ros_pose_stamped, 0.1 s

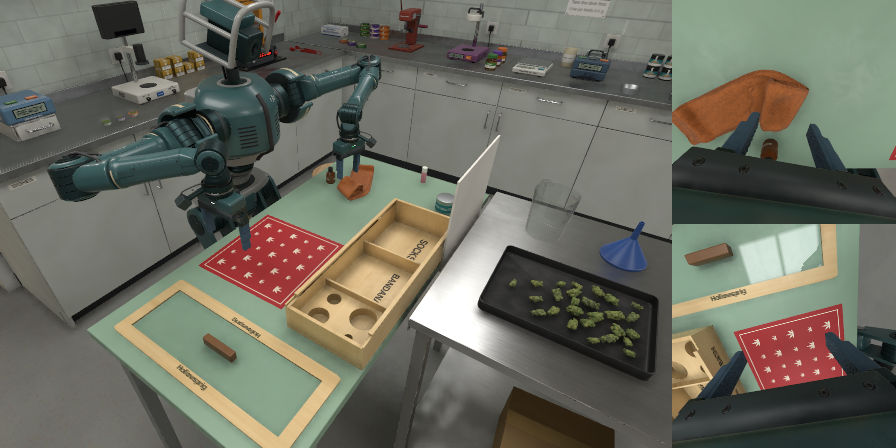R 338 -356 173, 0 0 -100, -100 -1 0, 110. L 313 206 85, -1 -2 -100, -20 -98 2, 66. Base. Camera 982 -828 763, -46 66 -59, 82 57 0
right_pose: {position: {x: 0.3377, y: -0.3558, z: 0.1728}, orientation: {x: 0.711, y: -0.703, z: -0.001, w: 0.000}}
right_gripper: {position: 0.1100}
left_pose: {position: {x: 0.3127, y: 0.2055, z: 0.0850}, orientation: {x: 0.995, y: -0.102, z: -0.003, w: 0.010}}
left_gripper: {position: 0.0662}
base: {forward: 0.0000, left: 0.0000, turn_left: 0.000}

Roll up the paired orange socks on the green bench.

right_pose: {position: {x: 0.3372, y: -0.3552, z: 0.1733}, orientation: {x: 0.711, y: -0.703, z: -0.001, w: 0.000}}
left_pose: {position: {x: 0.3096, y: 0.1974, z: 0.0830}, orientation: {x: 0.994, y: -0.106, z: -0.004, w: 0.000}}
base: {forward: 0.0001, left: 0.0001, turn_left: 0.000}
